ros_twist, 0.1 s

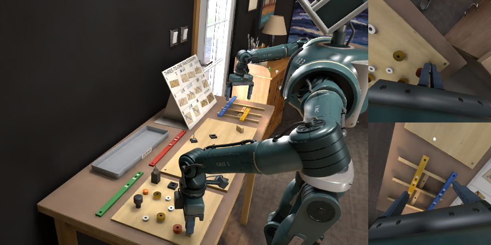R 389 -399 104, 1 0 -100, 76 65 0, 110. L 306 466 30, 1 0 -100, -49 87 0, 5. Base. Camera 102 1058 642, 33 -84 -43, -92 -39 4

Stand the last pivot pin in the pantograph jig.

right_twist: {linear: {x: 0.000, y: 0.000, z: 0.000}, angular: {x: 0.00, y: 0.00, z: 0.00}}
right_gripper: {position: 0.110}
left_twist: {linear: {x: 0.004, y: -0.041, z: 0.099}, angular: {x: 0.00, y: 0.00, z: 0.00}}
left_gripper: {position: 0.000}
cmd_vel: {linear: {x: 0.000, y: 0.000}, angular: {z: 0.00}}
